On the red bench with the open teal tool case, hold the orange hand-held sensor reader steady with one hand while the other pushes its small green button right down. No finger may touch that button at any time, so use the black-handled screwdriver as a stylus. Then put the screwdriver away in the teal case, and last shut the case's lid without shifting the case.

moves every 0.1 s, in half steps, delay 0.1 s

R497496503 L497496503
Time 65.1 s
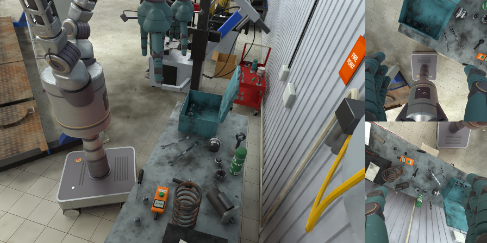C540 R479606469500600500482500598202t500381732i537616735m500616735r463616735e367515477 L508628583500600500518500402202t500620732i537383734m500383734r463383734e403525623

R496500501 L497502503
R496512501e508518498 L497514503e506520498
R496530501e506536498 L497530503e506538498
R497546503e506546500 L497544503e506550498
R497552503e506544500 L496552501e508548498
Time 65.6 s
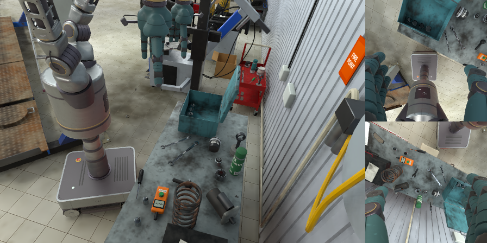C540 R479612469500600500482500598202t500381732i537616735m500616735r463616735e368521477 L508634583500600500518500402202t500620732i537383734m500383734r463383734e403531623

R497546503e506542498 L496546501e506546498
R497538503e506542498 L497538503e506544498
R497534503e506542498 L497534503e504544499
R494536502e506542498 L495538504e506544498
R496536501e506542498 L496538501e506544498
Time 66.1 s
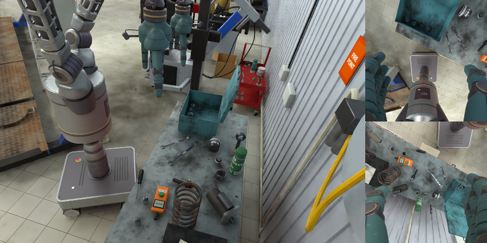C540 R479624469500600500482500598202t500381732i537616735m500616735r463616735e368532476 L507647583500600500518500402202t500620732i537383734m500383734r463383734e404542623

R496536501e506542500 L498536501e506544498
R497530503e506542500 L496528501e503544497
R497514503e506532498 L497514503e503534497
L497500503
hold
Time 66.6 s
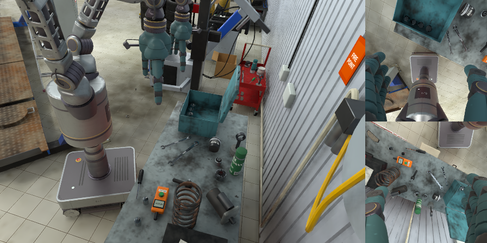C540 R479630469500600500482500598202t500381732i537616735m500616735r463616735e367540476 L508653583500600500518500402202t500620732i537383734m500383734r463383734e403550623

hold
hold
R497504497502504499500t500501500i500499500m500499500r500499500 L496506495500508500500t500499500i500501500m500501500r500501500
R498510492504506499500t500506500i500494500m500494500r500494500 L492514486500518500500t500493500i500507500m500507500r500507500
R496516485506512498500t500512500i500488500m500488500r500488500 L485524469500534500500t500488500i500512500m500512500r500512500
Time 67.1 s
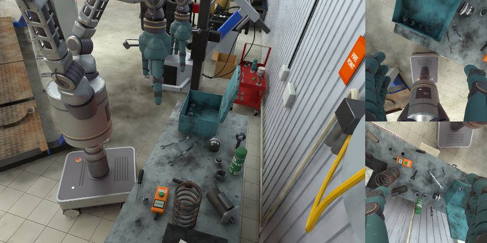C540 R479632468501600501484499599202t500383732i537614735m500614735r463614735e368540476 L507654581500600500512500401202t500617732i537386735m500386735r463386735e404550623

R494522481508518500500t500511500i500489500m500489500r500489500 L481532456499548498500t500489500i500512500m500512500r500512500
R494528473512524499500t500509499i500489499m500489499r500489499 L475544441499564498500t500491500i500511500m500511500r500511500
R494536466516528498500t500507499i500490499m500490499r500490499 L469552428500578500500t500493500i500511500m500511500r500511500
R492544459518534497500t500506500i500496500m500496500r500496500 L467558420500586500500t500494500i500511500m500511500r500511500
R491550455520540496500t500506500i500497500m500497500r500497500 L466560418498588501500t500494500i500511500m500511500r500511500
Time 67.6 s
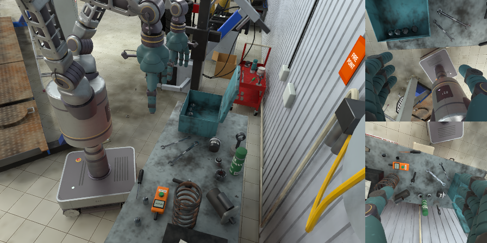C540 R479641460503599513507487599170t500398732i537596734m500596734r463596734e369540475 L501667565501600500451500413169t500602733i537406735m500406735r463406735e407552621

R491552453520542496500t500501502i500496501m500496501r500495501 L466560418498588501500t500493500i500511500m500511500r500511500
R491554453520542496500t500498500i500498500m500498500r500498500 L466560418498588501500t500492499i500511500m500511500r500511500
R491556453522542496500t500502499 L466560418498588501500t500491499i500511500m500511500r500511500e544530485
R490556451522542496500t500509500i500496500m500496500r500496500 L464562419496588501500t500491499i500512500m500512500r500512500
R490554451520542496500t500502499i500501500m500501500r500501500 L467562420496588501500t500490500i500512500m500512500r500512500
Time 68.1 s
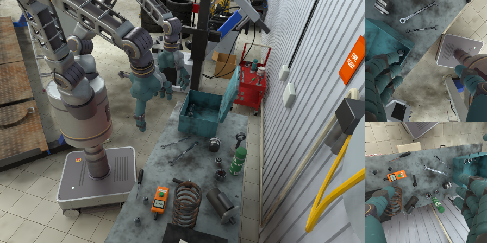C540 R478656448513594531543467584163t500402732i537594735m500594735r463594735e372542472 L493684542500600500402500478140t500591732i537423735m500423735r463423735e417558616

R491554453520544496500t500500499i500501500m500501500 L466560418498588501500t500490500i500512500m500512500r500512500
R491554453520544496500 L466560418498588499500t500489500i500512500m500512500r500512500
R488556451520542496500 L467560416496588499500t500489500i500512500m500512500r500512500
R489556453518542499500 L466560418496588501500t500488500i500512500m500512500r500512500e555554468
R489556455518542499500 L468560418498588501500t500489500i500512500m500512500r500512500e554560462
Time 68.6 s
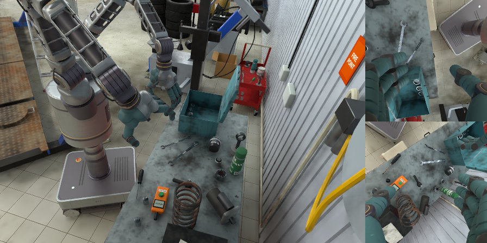C540 R477672435529586541570451553164t500402732i537594735m500594735r463595735e378545467 L484701520499600500419499558106t500576732i537441735m500441735r463441735e429569607

R489556455520542496500 L468562418498588499500t500489500i500512500m500512500r500512500e550560457
R489556453520542496500 L466562418498588499500t500488500i500512500m500512500r500512500e547562453
R489556453520544498500 L466560418498588499500t500488500i500512500m500512500r500512500
R490556457518542499500 L466560418498590499500t500488500i500505500m500505500r500506500
R490556457518542499500 L468560418496590499500t500488500i500505500m500505500r500505500
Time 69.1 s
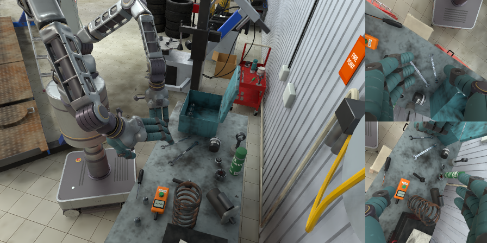C540 R476687422547577542582444511164t500402732i537594735m500594735r463595735e386550459 L476718498499600501489499599072t500559732i537458735m500458735r463458735e441585594

R490556457520542496500 L466560418496588499500t500488500i500504500m500504500r500504500
R490556457520544496500 L468562418498588499500t500488500
R490556459520544498500 L466562416498590499500t500493500i500501500m500501500r500501500e525580435
R490554459520542498500 L466562416496590499500t500494498i500504499m500504499r500504499e521582436
R490556459520542498500 L469562420495588497500t500498500i500501500m500501500r500501500e513578436
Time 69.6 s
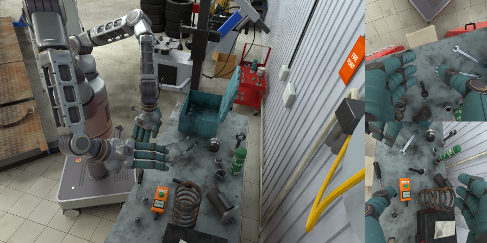C540 R475702410564568535577444468164t500402732i537594735m500594735r463595735e393559449 L467735475498600502567500574055t500545732i537462735m500462735r463462735e448605576

R490556459520542498500 L469562420495588497500t500498500i500501500m500501500r500501500e505578430
R491554461520544498500 L467562422497584497500t500492498i500503499m500503499r500503499e500580429
R491554461518542499500 L472566431497574497500t500499500i500499500m500499500r500499500
R491552463518542499500 L477572442495560497500t500499500i500499500m500499500r500499500
R494546466518538499500 L485578461495544497500r500498501
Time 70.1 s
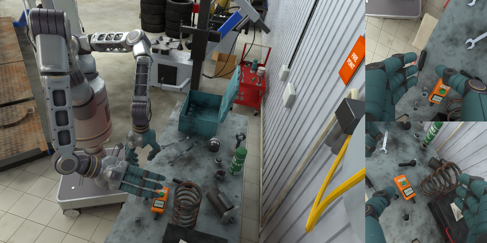C540 R473718397576561520556453431164t500402732i537594735m500594735r463595735e399569438 L460754456499600502599501511049t500541731i537464734m500463734r463464734e447626559

R496540472514532498500 L488578474495528497500t500500501
R496532480512526499500 L495572489495514497500r500499500
R496524485508520500500 L498560499
R497514490506514500500 L499540504498500499500
R498506494504510499500 L499522504
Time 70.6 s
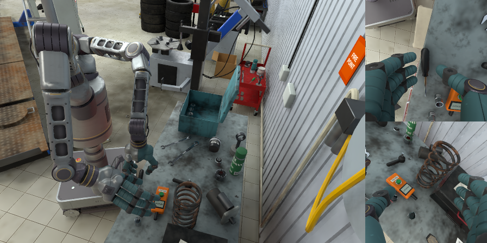C540 R472727391580559510538462416164t500402732i537594735m500594735r463595735e401576433 L459772452499600501600501497050t500541732i537463734m500463734r463462734e447637553

L499508502
hold
R499496502
hold
hold
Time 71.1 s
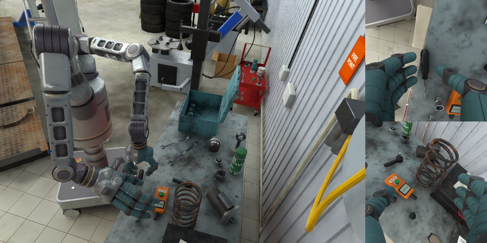C540 R473727390581558508536462415164t500402732i537594735m500594735r463595735e401576432 L459773452500600500600500497050t500541732i537463734m500463734r463462734e447637553

hold
R497494503
R495492504 L497494503
Le500510500
R497494503 L497494503
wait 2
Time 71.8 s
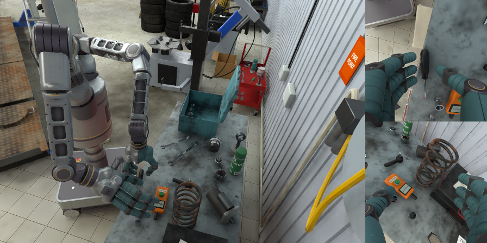C540 R472727390581558508536462415164t500402732i537594735m500594735r463595735e401576433 L459773452500600500600500497050t500541732i537463734m500463734r463462734e447638554

Lt500495500i500504500m500504500r500504500
L494502502r500505500
L494506502t500495500i500504500m500504500
L492506502499498498500t500499500i500500501m500500501r500501500
L494504502t500493498i500503499m500503499r500503499
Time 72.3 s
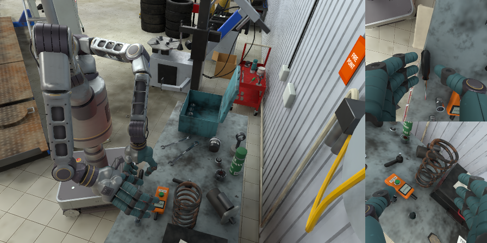C540 R472727390581558508536462415164t500402732i537594735m500594735r463595735e401576433 L458774452500600500600500498041t500536732i537467734m500467734r463467734e447638553

L496506501t500497500i500502500m500502500r500502500
L498508501t500494498i500503499m500503499r500503499
L498508501t500501501i500500501m500500501r500500501
L498508501t500499500i500501500m500501500r500501500
L499508502t500494499i500503500m500503500r500503500
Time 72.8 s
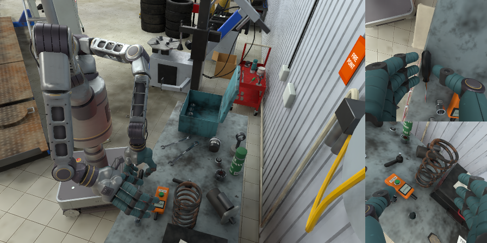C540 R472727390581558508536462415164t500402732i537594735m500594735r463595735e401576433 L458777452500600500600500498035t500532731i537469734m500469734r463469734e447640552

L497508503t500501501i500501500m500501500r500501500
L497508503
L497508503t500504501
L499508502
L498506501r500499500
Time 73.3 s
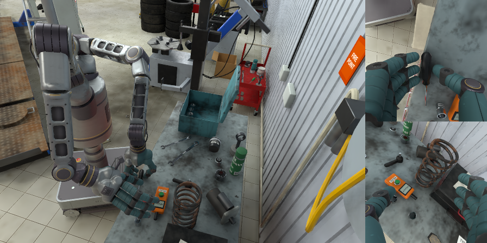C540 R472727390581558508536462415164t500402732i537594735m500594735r463595735e401576433 L458780452501600500600499498034t500532732i537470734m500470734r463470734e447641552

L498496501i500499500
Lt500502501r500499501
hold
L497496503t500501500
hold
hold
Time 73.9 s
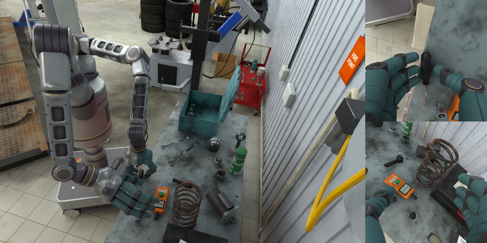C540 R472727390581558508536462415164t500402732i537594735m500594735r463595735e401576433 L458780452500600500600500498035t500534732i537469734m500470734r463470735e447641552

Lt500495500i500505500m500504500r500505500
Lt500489500i500510500m500510500r500511500
L498496501t500488500i500511500m500511500r500512500
Lt500497500i500501500m500501500r500501500
Lt500493496i500502498m500503498r500502498
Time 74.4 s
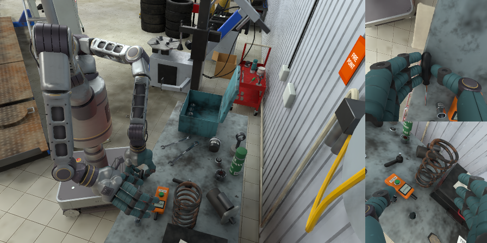C540 R472727390581558508536462415164t500402732i537594735m500594735r463595735e401576433 L458780452500600500600500498022t500527733i537476735m500476735r463477735e447641552

Lt500484492i500507496m500508496r500507496
Lt500477489i500512495m500513495r500513495
Lt500478491
Li500512496
hold
Lm500513495
hold
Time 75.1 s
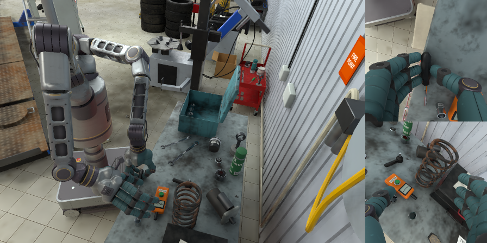C540 R472727390581558508536462415164t500402732i537594735m500594735r463595735e401576433 L458780452500600500600500498020t500524730i537477734m500476734r463477734e447641552

hold
L497488503
L499476502
L500458500499498502500
L502444499499494504500
L508436498499486511500
L512436492497478518500
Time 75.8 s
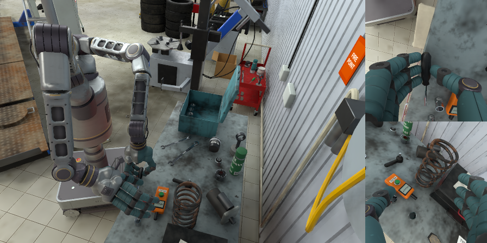C540 R472727390581558508536462415164t500402732i537594735m500594735r463595735e401576433 L458771452499600499600501501020t500524730i537477734m500476734r463477734e447635555

L519442488497468526500
L525448487496460530500
L527454486495454535500e510554507
L527456484493452535500
L529460485493452535500
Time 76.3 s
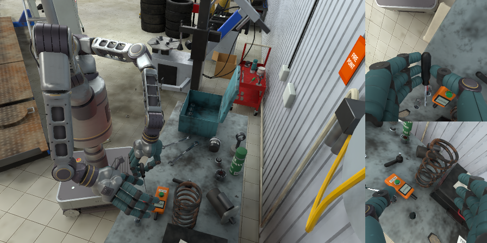C540 R472727390581558508536462415164t500402732i537594735m500594735r463595735e401576433 L464757448475596491591526533020t500524730i537477734m500476734r463477734e451643559

L527460484496454537500
L527462486496454537500
L525464485496454537500
L525466487498454536500
L525468487498454538500
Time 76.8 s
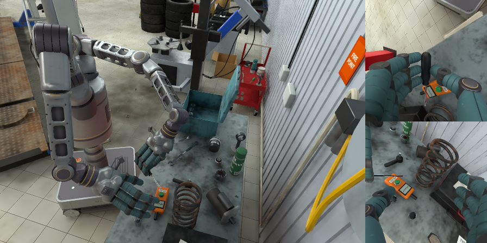C540 R473727390581558508536462415164t500402732i537594735m500594735r463595735e401576433 L471747443452583473556553564020t500524730i537477734m500476734r463477734e451654559

L523470487498454538500
L523474487499454540500
L523474487499456540500
L521478486497456540500
L519478486497456540500
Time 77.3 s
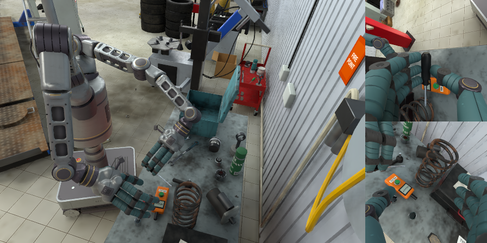C540 R472727390581558508536462415164t500402732i537594735m500594735r463595735e401576433 L478739438441564451505564577020t500524730i537477734m500476734r463477734e452664561

L519480488498458542500
R497496505 L521482488498460542500
R496498507502502499500 L519484488498460542500e509556545
R492506521504508499500 L517486487498460544500e510554555
R486512537506514500500 L519486488496460545500
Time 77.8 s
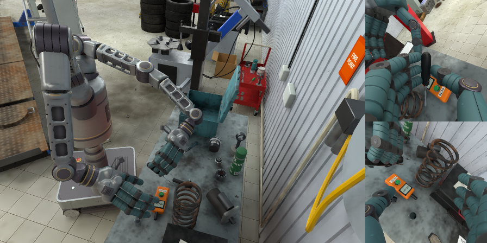C540 R472727391581558508535463414164t500402732i537594735m500594735r463595735e401576433 L484735433443542429454555569020t500524730i537477734m500476734r463477734e455675574

R478522560510524499500 L519490488496460545500
R472532577516530498500 L517492487494460545500
R472544591518534497500 L517492487494462545500
R478552592520536498500 L516492485495464547500
R492560579518530499500 L516492483493464548500
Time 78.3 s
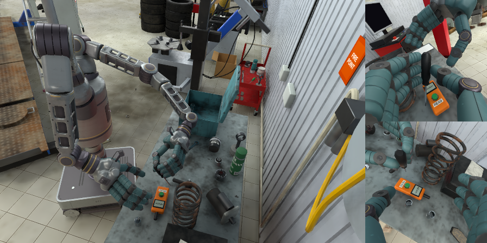C540 R467736409582557494511474404164t500402732i537595735m500595735r463595735e403578431 L490732428458519411416529545020t500524730i537477734m500476734r463477734e457687590

R507564560515522500500 L516494485492464546500e494546545
R524568535511512501500 L515496487491468542500e495530535
R535568515506506500500 L511496488494474537500
R538560502 L506498492495482526500
R535546498 L501496496496488516500
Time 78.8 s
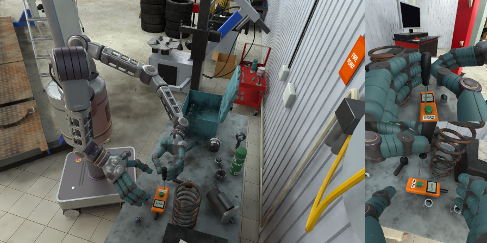C540 R472755419581557485494483402164t500402731i537595735m500595735r463595735e416597425 L495731423480503402402494520020t500524730i537477734m500476734r463477734e456695600

R524528497 L500496500498494507500
R513516501
R504506499 Lt500480492i500512496m500514495r500513495
hold
hold
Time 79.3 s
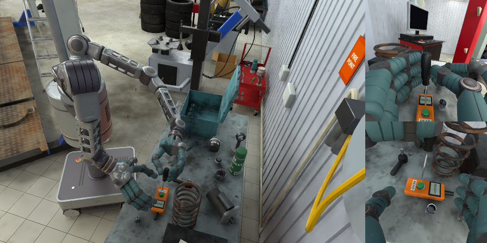C540 R477762418581557486495483402164t500402731i537595735m500595735r463595735e420602424 L496731423484501401402490516020t500524730i537477734m500477734r463477734e455697601

hold
hold
hold
L496494501
hold
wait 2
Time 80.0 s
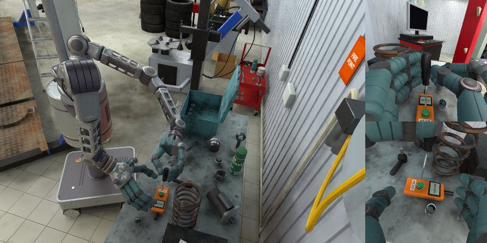C540 R477761418581557486495483402164t500402731i537595735m500595735r463595735e420601424 L496731423484501401402490516020t500525730i537477734m500477734r463477734e455697601

R504498499 L496496501
R514502498 L496498501
R524508497 L496500501
R530516496 L496502501e501498487
R526526497 L496504501e502494485
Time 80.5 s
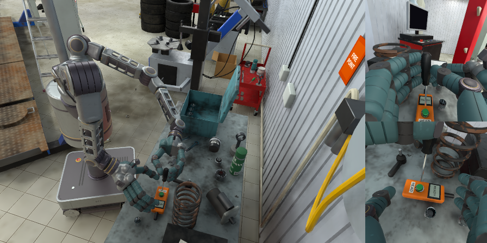C540 R482764417581557486495483402164t500402731i537595735m500595735r463595735e422604424 L496732423484500401402490516020t500525730i537477734m500477734r463477734e455697601

R518532499 L496506501e501494483
R506532500 L496504501e498500486
R499532502 L494504502498500501500e498504484
R496526501 L495504504e496508487
R497518503 L496504501e496508485
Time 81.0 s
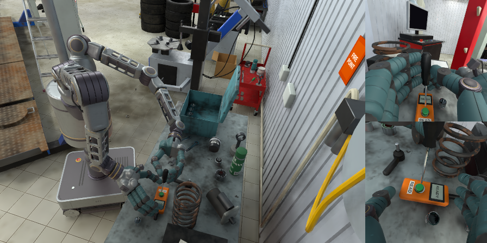C540 R485773417581557486495483402164t500402731i537595735m500595735r463595735e426613422 L495734422484500401402489516020t500525730i537477734m500477734r463477734e455697599

R498508501 Le496504487
R497504503 L496498501
hold
hold
hold
R498496501
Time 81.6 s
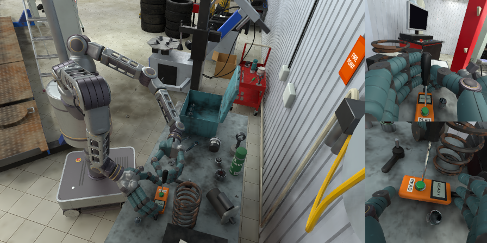C540 R485775417581557486495483402164t500402731i537595735m500595735r463595735e427615422 L495735422484500401402489516020t500525730i537477734m500477734r463477734e455697599

hold
Rt500510501r500487502
hold
Rt500509500r500487501
Rt500507500r500489501
Rt500507499r500493499
Rt500508499
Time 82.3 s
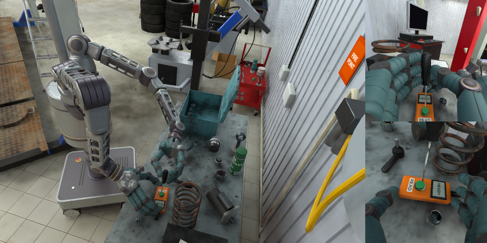C540 R485775417581557486495483402155t500412732i537595735m500595735r463582736e427615422 L495735422484500401402489516020t500525730i537477734m500477734r463477734e455697599

Rt500509500
Rt500512500r500491500
Rt500514500r500488500
Rt500516501r500485501 Lt500481493m500515494
Rt500517501
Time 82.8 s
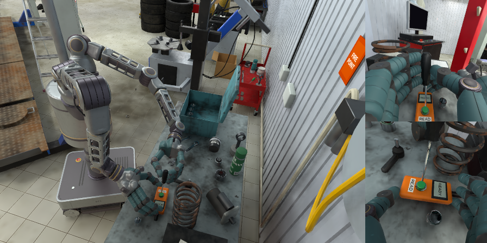C540 R485775417581557486495483402150t500416731i537595735m500595735r463585735e427615422 L495735422484500401402489516020t500525730i537477734m500477734r463477734e455697599

hold
hold
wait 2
R499494502
hold
hold
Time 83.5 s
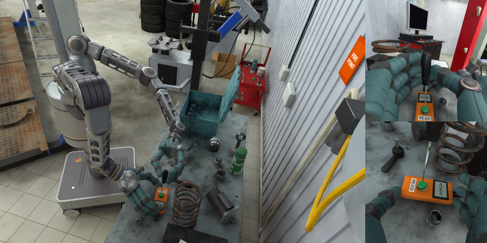C540 R485775417581557486495483402148t500418732i537595735m500595735r463586735e427615422 L495735422484500401402489516020t500525731i537477734m500477734r463478734e455697599

hold
L496502501
L496508499
L495512497e499500475
L498512499e499496475
L498512501
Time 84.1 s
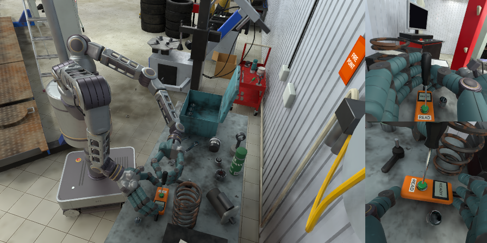C540 R485775417581557486495483402148t500418732i537595735m500595735r463586735e427615422 L495738422484499401402489516020t500525731i537477734m500477734r463478734e454697597

L496512501
L496514501
L496514501e498502480
L496516501e498496480
L496514501502500499500
